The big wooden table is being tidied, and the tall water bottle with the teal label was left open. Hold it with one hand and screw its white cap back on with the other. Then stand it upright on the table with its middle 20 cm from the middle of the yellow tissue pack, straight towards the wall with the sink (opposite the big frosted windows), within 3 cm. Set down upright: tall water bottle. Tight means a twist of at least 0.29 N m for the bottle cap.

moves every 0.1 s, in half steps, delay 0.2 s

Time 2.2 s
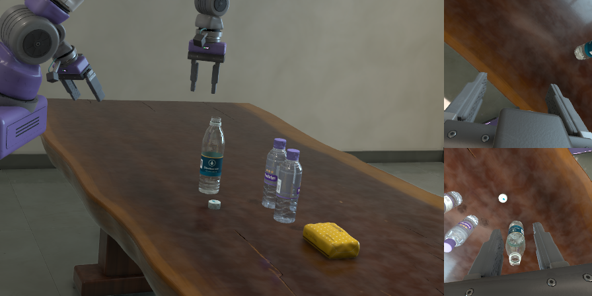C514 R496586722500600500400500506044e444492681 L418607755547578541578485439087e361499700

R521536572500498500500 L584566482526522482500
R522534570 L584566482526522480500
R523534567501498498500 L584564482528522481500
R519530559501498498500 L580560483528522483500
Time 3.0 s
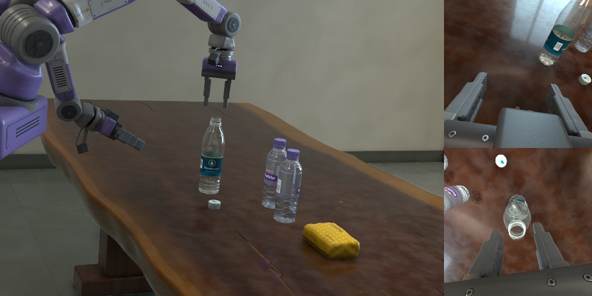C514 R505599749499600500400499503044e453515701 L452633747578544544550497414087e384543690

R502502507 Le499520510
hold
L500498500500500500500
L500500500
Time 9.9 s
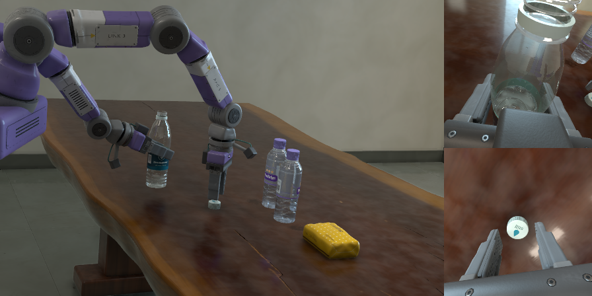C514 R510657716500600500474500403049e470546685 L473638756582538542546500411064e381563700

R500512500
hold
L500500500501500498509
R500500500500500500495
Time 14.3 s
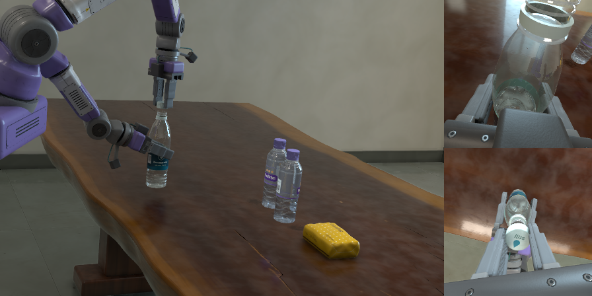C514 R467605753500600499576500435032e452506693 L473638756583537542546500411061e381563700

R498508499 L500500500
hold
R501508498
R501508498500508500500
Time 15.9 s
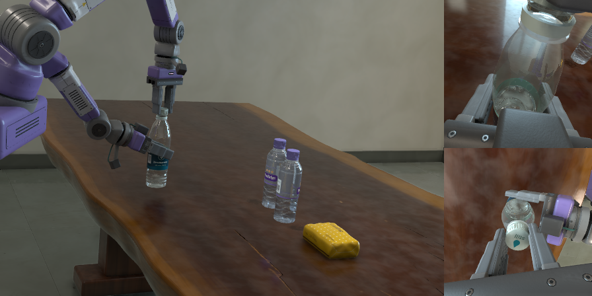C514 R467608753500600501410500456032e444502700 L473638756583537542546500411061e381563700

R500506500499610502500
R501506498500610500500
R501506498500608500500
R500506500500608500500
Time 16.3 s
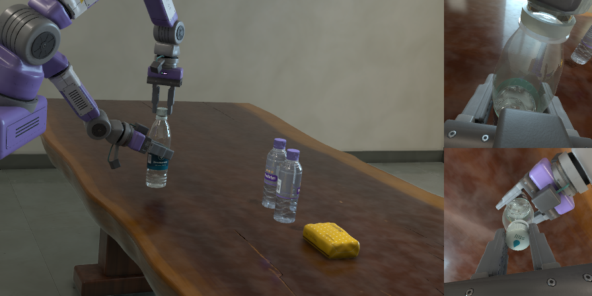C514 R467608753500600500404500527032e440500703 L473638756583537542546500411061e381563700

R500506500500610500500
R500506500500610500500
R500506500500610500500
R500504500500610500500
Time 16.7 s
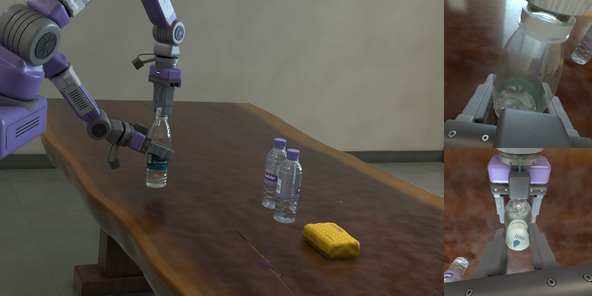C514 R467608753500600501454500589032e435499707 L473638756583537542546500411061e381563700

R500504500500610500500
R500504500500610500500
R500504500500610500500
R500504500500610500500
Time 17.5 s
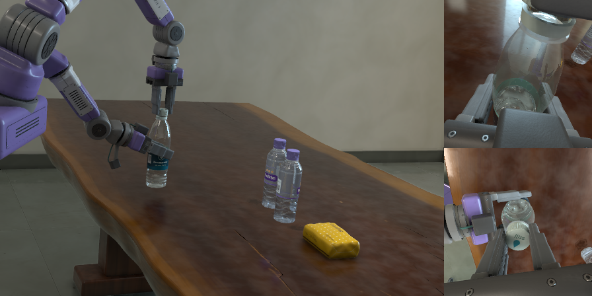C514 R467609753500600500592500538032e424500716 L473638756583537542546500411061e381563700

R500502500500564500500
hold
R500502500500504500500
hold
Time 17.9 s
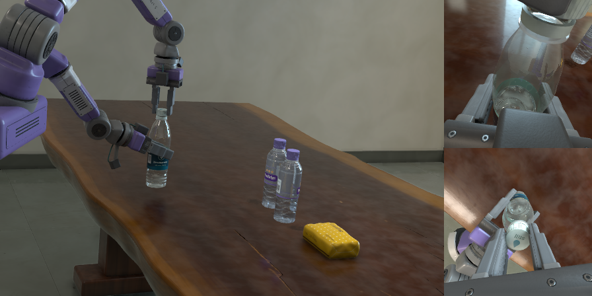C514 R467609753500600500598500480032e421501719 L473638756583537542546500411061e381563700

hold
hold
hold
R502500501500492500500
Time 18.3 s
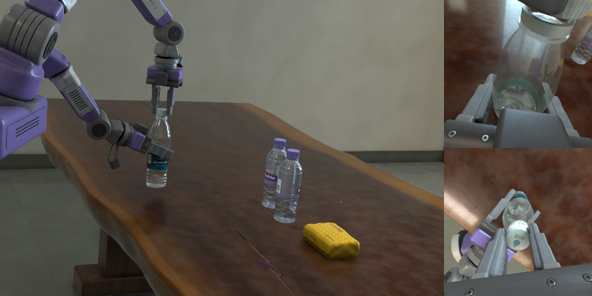C514 R467609753500600500598500480043e421501719 L473638756583537542545500411061e381563700

R501500498500454500500
R501500498500414500500
R501500498500394500500
R500500500500390500500
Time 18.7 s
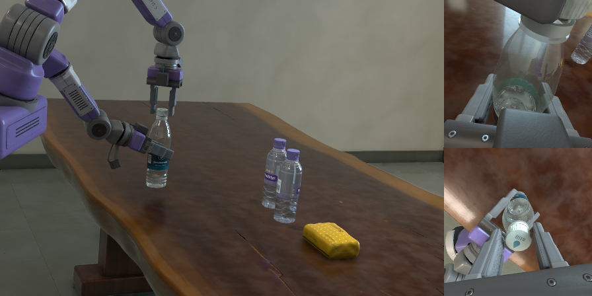C514 R467609753500600500600500504043e423501717 L473638756583537542546500411061e381563700

R500500500500392500500
R500500500500392500500
R500500500500392500500
R500500500500392500500
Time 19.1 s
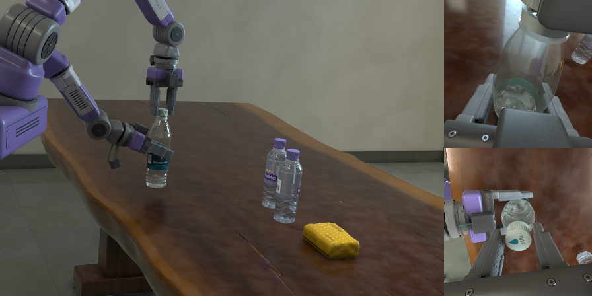C514 R467609753500600500564500577043e429500712 L473638756583537542546500411061e381563700

R500500500500390500500
R500500500500390500500
R500498500500392500500
R500500500500392500500
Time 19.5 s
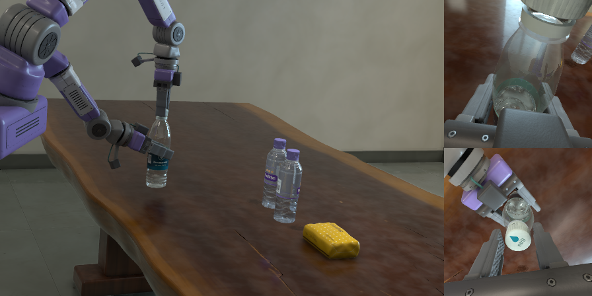C514 R467609753500600500486500599043e434500708 L473638756583537542546500411061e381563700

R500500500500392500500
R500500500500392500500
R498500499500392500500
R500500500500390500500
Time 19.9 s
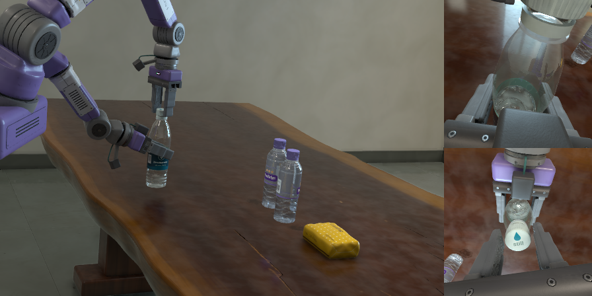C514 R467609753500600500412500548043e439500704 L473638756583537542546500411061e381563700

R500500500500390500500
R500500500500392500500
R500500500500392500500
R500500500500392500500
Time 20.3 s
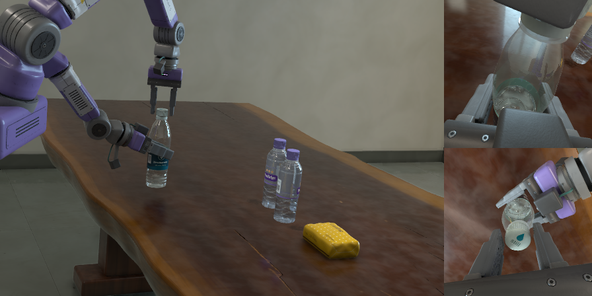C514 R467609753500600500406500467043e443501700 L473638756583537542546500411061e381563700

R500500500500390500500
R500500500500390500500
R501500498500392500500
R500500500500392500500
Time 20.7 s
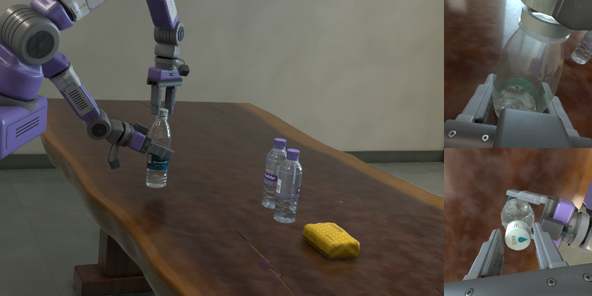C514 R467609753500600500452500412043e447503697 L473638756583537542546500411061e381563700

R498500499500390500500
R500500500500398500500
R500500500500438500500
R500500500500478500500
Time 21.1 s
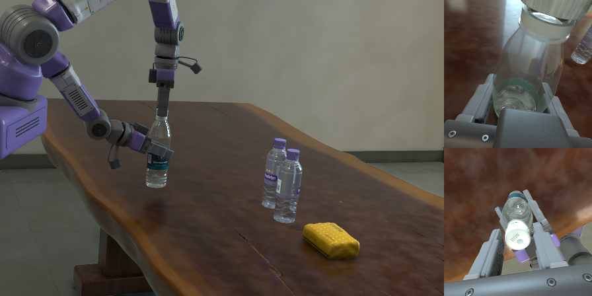C514 R467609753500600500540500408043e451505695 L473638756583537542546500411061e381563700

hold
R500500500500502500495
hold
hold
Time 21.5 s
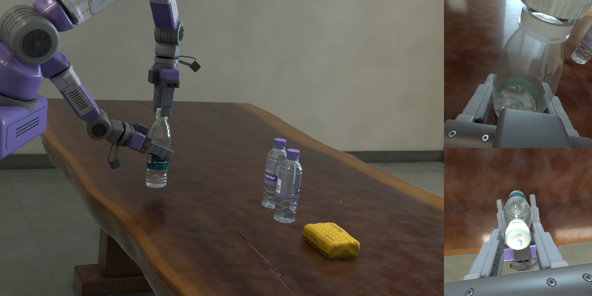C514 R467609753500600499549500413043e451506694 L473638756583537542546500411061e381563700

hold
R500500500500500500495
hold
R500500500500500500495
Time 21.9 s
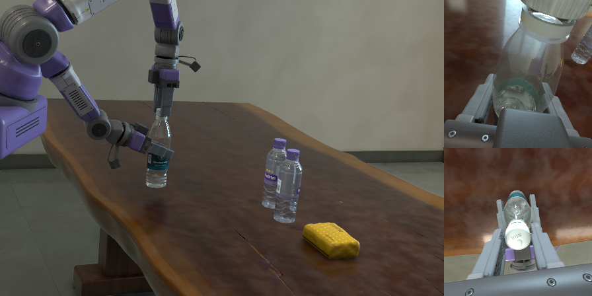C514 R467609753500600500548500412033e451506695 L473638756583537542546500411061e381563700

hold
R500500500500500500495
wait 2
R500502500500544500500
R500502500500586500500
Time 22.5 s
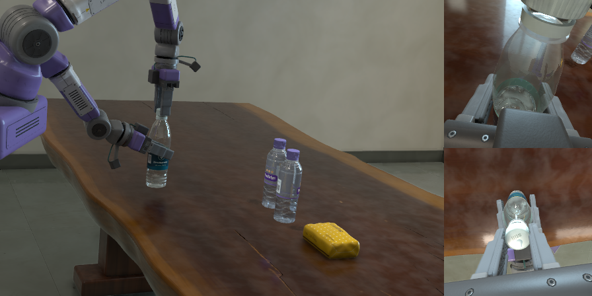C514 R467609753500600500548500413032e451506695 L473638756583537542546500411061e381563700

R500502500500600500500
R500502500500602500500
R500502500500602500500
R500502500500602500500
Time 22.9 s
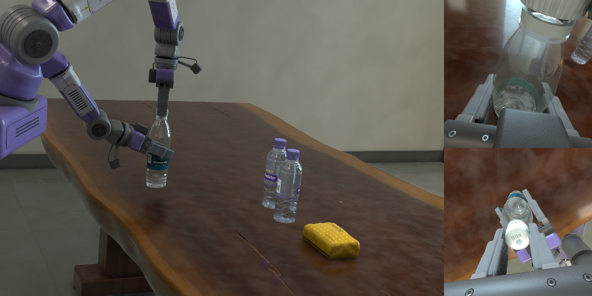C514 R467609753500600500489500401032e448504697 L473638756583537542546500411061e381563700

R500502500498602499500e489494509
R500502500498602499500
R502502499500602500500
R501502498498602499500
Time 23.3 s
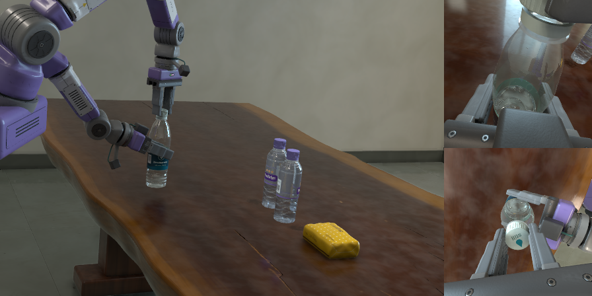C514 R467609753499600500416500445032e445502699 L473638756583537542545500411061e381563700

R501502498498602499500
R500502500498602499500
R501502498498602499500
R500502500498602499500
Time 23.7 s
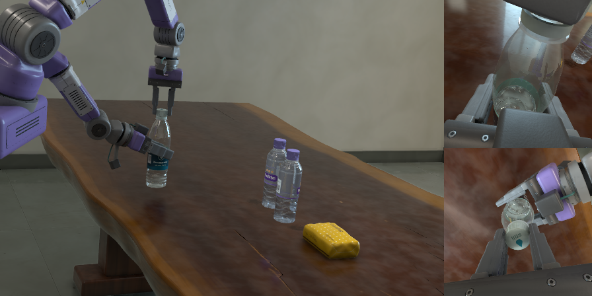C514 R467609753499600501401499510032e441501702 L473638756583537542545500411061e381563700

R501502498498602499500
R500502500498602499500
R501502498498602501500
R500502500498602501500
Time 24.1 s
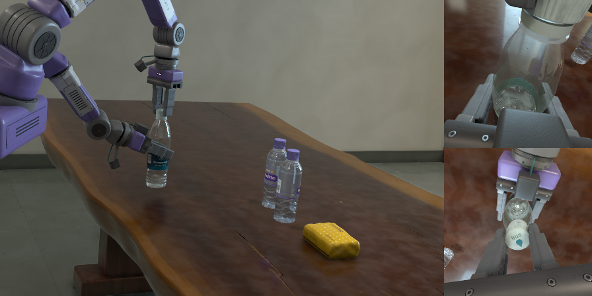C514 R467609753500600501437499577032e437500706 L473638756583537542545500411061e381563700

R498502499498602499500
R498502499498602499500
R498502499499602502500
R500502500499602502500 L500500500502498501496
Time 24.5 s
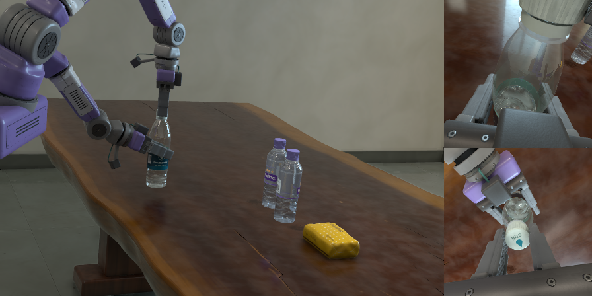C514 R467609753501600501510499600032e432499710 L473638756583537542546499411061e381563700

R500502500500594500500 L500500500500498500509
R501502502500584500500 L499500504500494500500
R501502502500562500500
R502502501500538500500
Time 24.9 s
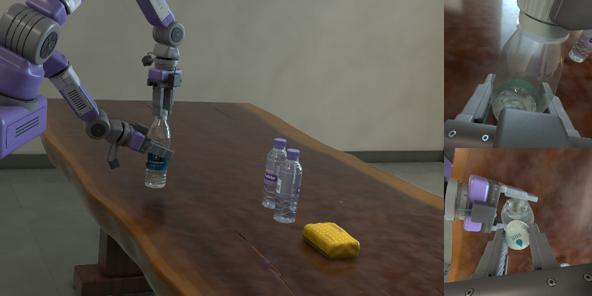C514 R467609752500600500571500571032e427500714 L473638755584537540543500410062e380563701

R499502502502522501500
hold
R500502500500506500500
hold
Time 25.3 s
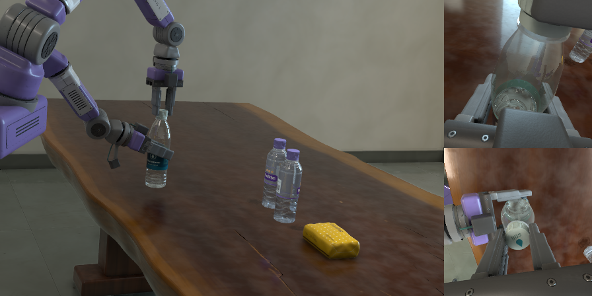C514 R467609753500600500585500552032e426500715 L473638756583537540544500410062e380563701

hold
hold
L500500500500496500532
hold
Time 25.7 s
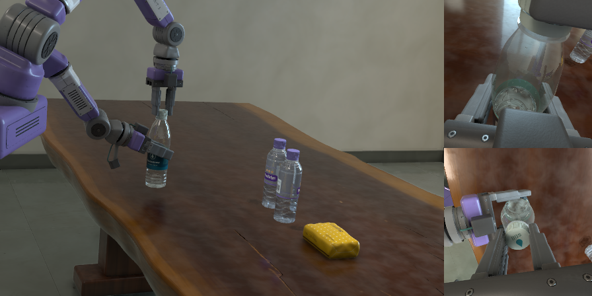C514 R467609753500600500585500552032e426500715 L473638756583537541544500410062e380563701

hold
hold
hold
hold
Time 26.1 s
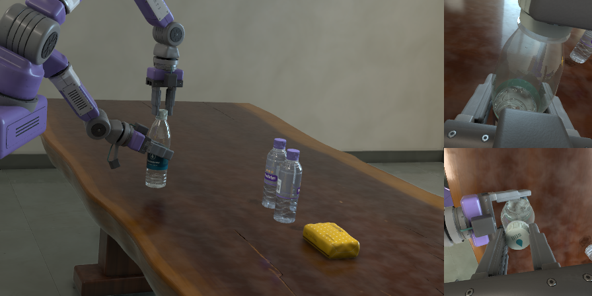C514 R467609753500600500586500551032e426500715 L473638756583537541544500410072e380563700

hold
hold
R502496501 L494498498
R502486501 L484496491
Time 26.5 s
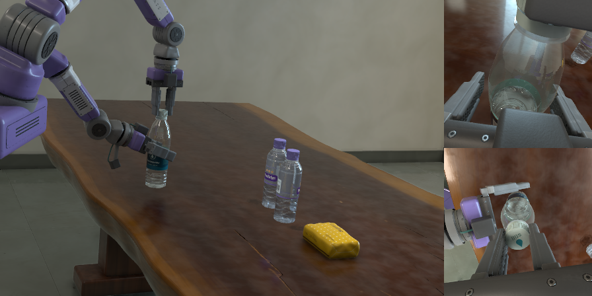C514 R467609753500600500586500550032e426500715 L473638756583537542546500411094e381563700

R511476499 L467490483
R524470494 L449486473
R538474475 L435484465
R547488449 L427484463
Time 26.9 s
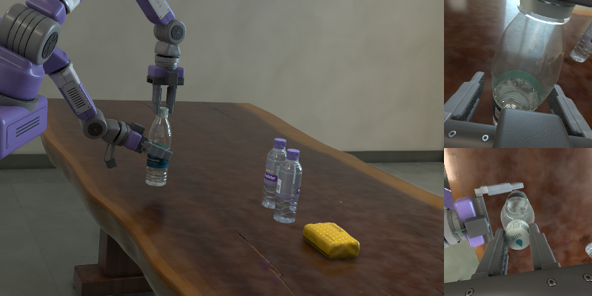C514 R468606752500600500586500551032e426499713 L467636753582537542546500411094e383554697

R551496427 L431484464e499446496
R553498415 L440486469e496456501
R552498411 L453488474
R552498411 L469492483
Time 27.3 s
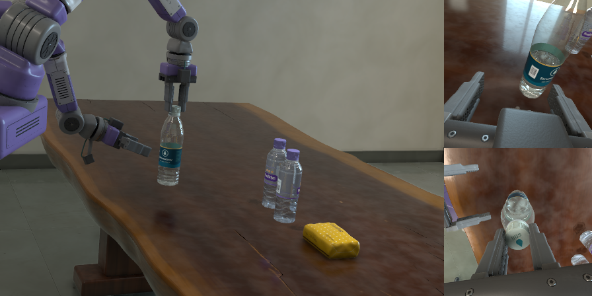C514 R479604740500600500586500551032e433497706 L452633745582538542546500411094e383542695

R554498411 L484496491
R554498411
R554498411
R552498411 L500500500
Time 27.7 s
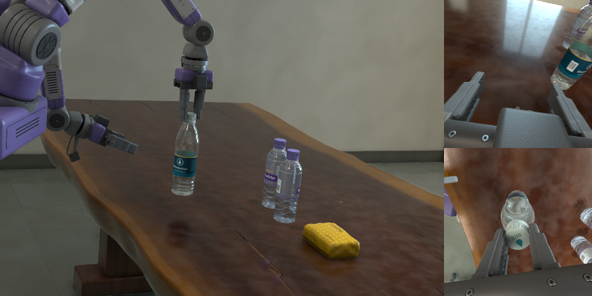C514 R492604718500600500586500551032e440496697 L446632742582538542546500411094e383540695

R554498411
R554498411
R554498411
R552498411
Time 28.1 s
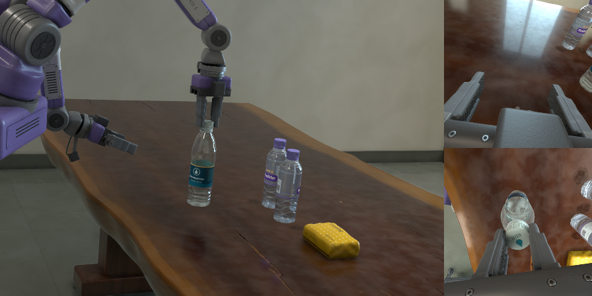C514 R503604700500600500586500551032e447498689 L446632742583537542546500411094e383540695

R552498411
R552498409
R554498411
R554498411
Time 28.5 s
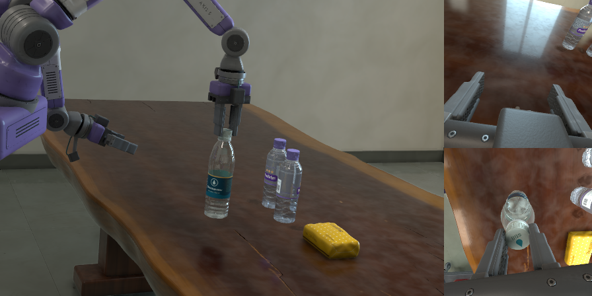C514 R516604678500600500586500551032e454503682 L446632742583538542546500411094e383540695

R554500411
R552498411
R551498414
R547498420
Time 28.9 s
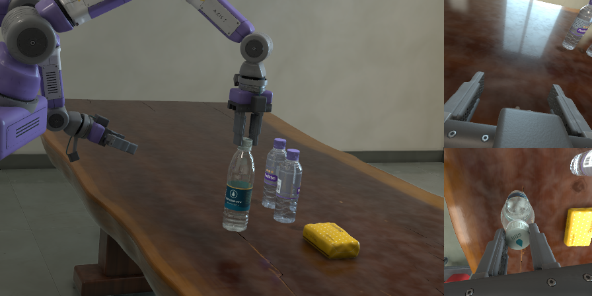C514 R528604658499600500586500551032e462512673 L446632742583538542546500411094e383540695

R539506434
R531516448
R519522468
R508522486
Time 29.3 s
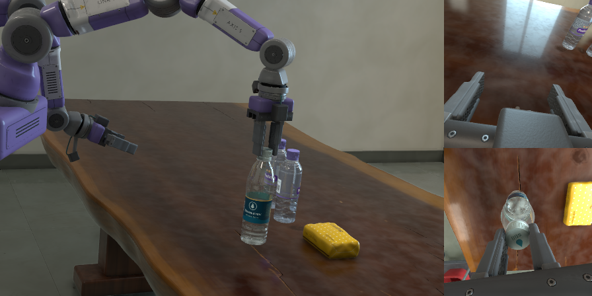C514 R536605644499600500586501550032e469524664 L446632742583538542546500411094e383540695

R502516499
hold
hold
hold
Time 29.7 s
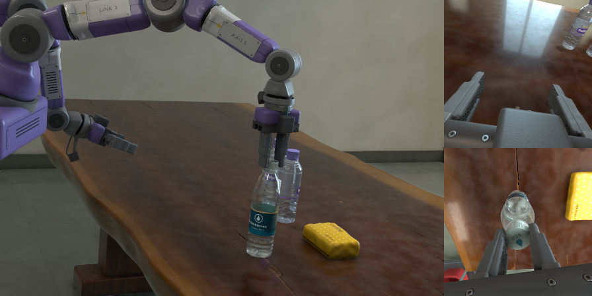C514 R538609641500600500586500550032e470527662 L446631742583537542546500411094e383540695

R500502500500500500520
hold
hold
hold
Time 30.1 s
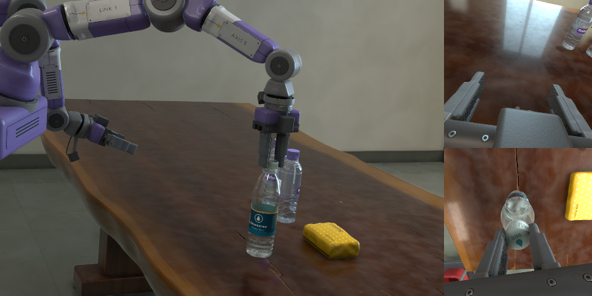C514 R538609641500600500586500550038e470527662 L446632742583537542546500411094e383540695

hold
hold
R500492500500500500540
R500478500500500500540
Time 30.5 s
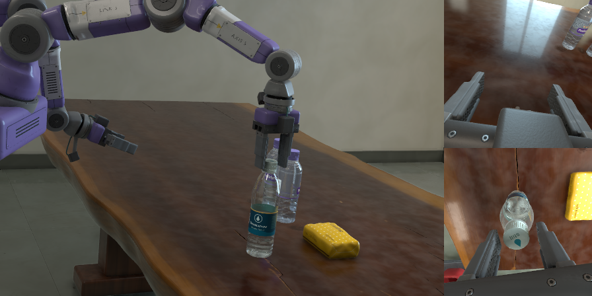C514 R538610641500600500586500550052e470527662 L446632742583537542546500411094e383540695

R489460501500500500528
R472442505
R459442507
R448454506
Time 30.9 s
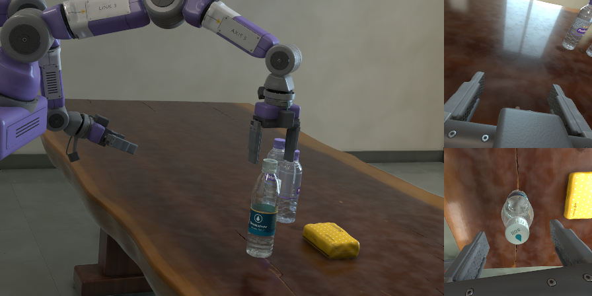C514 R536603641500600500586500550092e467520664 L446632742582538542546500411094e383540695

R451470505
R463482504
R479490502
hold
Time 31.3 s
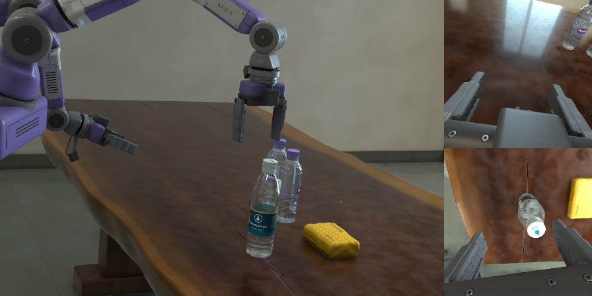C514 R526594643500600500586500551094e460506666 L446631742583537542546500411094e383540695

R500500500500500500500
hold
R500500500
hold
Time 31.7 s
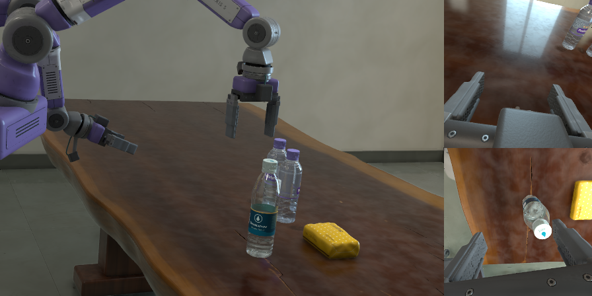C514 R524593643500600500586500551094e459505666 L446632742583537542546500411094e383540695

hold
hold
hold
hold
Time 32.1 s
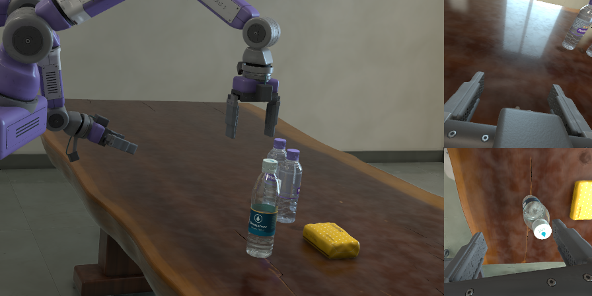C514 R524593643500600500586500551094e459505666 L446632742583537542546500411094e383540695

hold
hold
hold
hold
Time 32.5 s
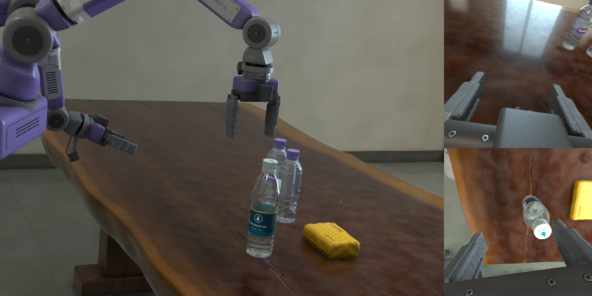C514 R524593643500600500586500551094e459505666 L446632742583537542546500411094e383540695

done
